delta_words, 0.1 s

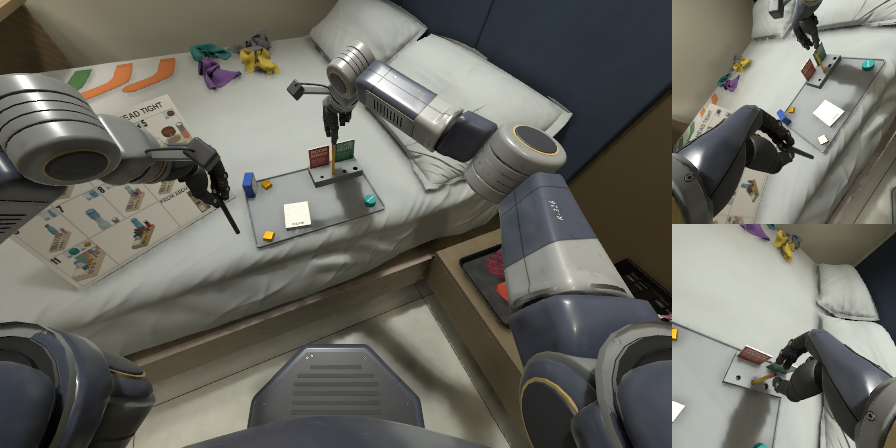R -9 400 577, 0 100 0, -19 0 98, 19, tips 15 30 124, 24 64 126, 7 64 125, -10 40 67, -21 39 60. L -215 332 296, 0 100 0, -8 0 -100, 2, tips 16 -36 124, 24 -54 125, 6 -54 125, -10 -41 61, -21 -40 55. Base. Head 0 54. Camera 763, 0 82 58, 100 0 0

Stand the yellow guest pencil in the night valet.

R right 1 down 15 near 1 tipaway 0 close 1t500500500i500500500m500500500r500500500l500500500 L right 0 close 2t501497499i499502499m500501499r500500500l500500500 B500500500
